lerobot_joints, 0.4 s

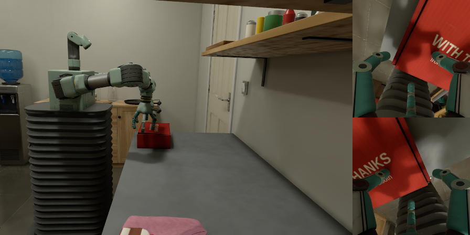R joints 105 26 -107 113 -106 93 25, 420 -95 104, -7 -4 -100, -86 -50 8, 101, tips 0 -59 146, 50 29 146, -50 29 147. L joints 103 29 -105 113 -109 96 18, 427 114 104, -6 4 -100, 83 -56 -7, 100, tips 0 58 147, 50 -29 147, -51 -29 146. Torso joints 306. Base. Camera 470 -1425 443, 10 98 -20, 99 -9 4
{"right_j1.pos": 104.7, "right_j2.pos": 26.1, "right_j3.pos": -107.1, "right_j4.pos": 113.0, "right_j5.pos": -106.1, "right_j6.pos": 93.0, "right_j7.pos": 25.3, "right_grip.pos": 71, "right_thumb_x.pos": 0.0, "right_thumb_y.pos": -59.2, "right_thumb_z.pos": 146.1, "right_index_x.pos": 50.2, "right_index_y.pos": 29.2, "right_index_z.pos": 146.4, "right_middle_x.pos": -50.3, "right_middle_y.pos": 29.0, "right_middle_z.pos": 146.9, "left_j1.pos": 103.1, "left_j2.pos": 29.3, "left_j3.pos": -105.2, "left_j4.pos": 113.1, "left_j5.pos": -109.1, "left_j6.pos": 96.0, "left_j7.pos": 18.0, "left_grip.pos": 70, "left_thumb_x.pos": 0.0, "left_thumb_y.pos": 57.5, "left_thumb_z.pos": 146.7, "left_index_x.pos": 50.0, "left_index_y.pos": -28.9, "left_index_z.pos": 146.7, "left_middle_x.pos": -50.6, "left_middle_y.pos": -29.4, "left_middle_z.pos": 146.4, "t1.pos": 305.8, "forward.pos": 0.0, "left.pos": 0.0, "turn_left.pos": 0.0}

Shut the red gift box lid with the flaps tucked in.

{"right_j1.pos": 104.2, "right_j2.pos": 26.0, "right_j3.pos": -107.3, "right_j4.pos": 113.0, "right_j5.pos": -106.5, "right_j6.pos": 92.7, "right_j7.pos": 25.6, "right_grip.pos": 71, "right_thumb_x.pos": 0.0, "right_thumb_y.pos": -58.1, "right_thumb_z.pos": 146.3, "right_index_x.pos": 50.4, "right_index_y.pos": 29.9, "right_index_z.pos": 146.3, "right_middle_x.pos": -50.7, "right_middle_y.pos": 29.1, "right_middle_z.pos": 146.8, "left_j1.pos": 102.7, "left_j2.pos": 29.0, "left_j3.pos": -105.6, "left_j4.pos": 112.5, "left_j5.pos": -109.1, "left_j6.pos": 95.9, "left_j7.pos": 17.6, "left_grip.pos": 71, "left_thumb_x.pos": 0.0, "left_thumb_y.pos": 59.5, "left_thumb_z.pos": 146.7, "left_index_x.pos": 50.4, "left_index_y.pos": -29.0, "left_index_z.pos": 146.6, "left_middle_x.pos": -50.8, "left_middle_y.pos": -29.7, "left_middle_z.pos": 146.3, "t1.pos": 305.7, "forward.pos": 0.0, "left.pos": 0.2, "turn_left.pos": 0.0}
